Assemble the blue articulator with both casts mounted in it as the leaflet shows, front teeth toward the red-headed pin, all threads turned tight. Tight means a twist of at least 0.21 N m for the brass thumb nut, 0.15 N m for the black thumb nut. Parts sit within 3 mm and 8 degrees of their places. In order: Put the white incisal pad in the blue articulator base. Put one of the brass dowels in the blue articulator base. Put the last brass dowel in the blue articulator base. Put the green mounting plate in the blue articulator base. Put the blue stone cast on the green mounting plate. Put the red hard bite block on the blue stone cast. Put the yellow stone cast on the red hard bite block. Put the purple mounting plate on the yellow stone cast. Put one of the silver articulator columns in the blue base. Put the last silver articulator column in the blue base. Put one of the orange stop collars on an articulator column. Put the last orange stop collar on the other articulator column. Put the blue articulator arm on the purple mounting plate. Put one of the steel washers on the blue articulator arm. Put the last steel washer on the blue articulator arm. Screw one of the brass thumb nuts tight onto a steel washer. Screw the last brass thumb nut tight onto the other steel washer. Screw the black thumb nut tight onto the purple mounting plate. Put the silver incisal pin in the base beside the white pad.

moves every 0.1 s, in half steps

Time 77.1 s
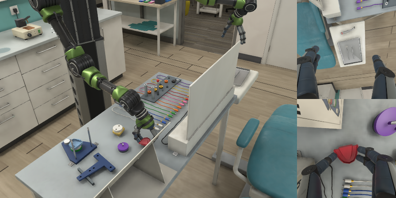C533 R497713490500600500407500538047t500468645i512534646m488530646e415641551 L630644644499600500435499576126t500575645i512426647m488426647e557569639

R497440503e503448497 L490438501e500448500
R497446503e505448496 L492444499e499456498
R497450500e505448496 L492448499e499460498
R497452500e505448496 L493452501e499466498
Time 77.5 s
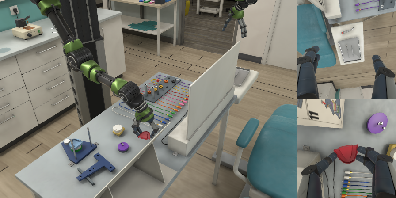C533 R497703490500600500407500538047t500468645i512534646m488530646e415633551 L630634644499600500435500576126t500575645i512426647m488426647e558558639

R497452500e505448496 L493450501e500464500
R496452501e505448496 L491452502e500464500
R496456501e506446495 L491456502e499470498
R496470501e508452493 L491468502e499488498
